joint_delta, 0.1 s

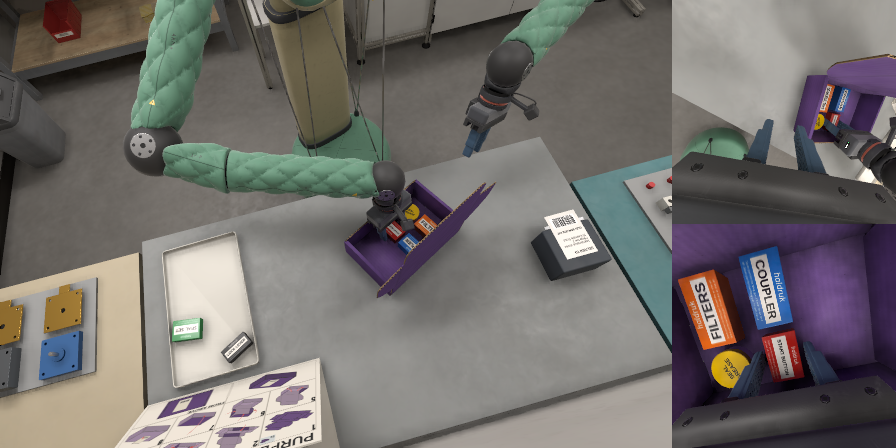R joints 52 49 -77 106 54 -74 49, 722 -235 872, 18 3 -98, 16 -99 0, 54. L joints 71 39 -90 114 65 -63 88, 703 11 1010, 20 -34 -92, 15 -92 37, 30. Torso joints 852. Base. Camera 1020 -512 1802, -39 16 -91, 53 84 -8

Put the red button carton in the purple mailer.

R500501501501500500500499 B500500500
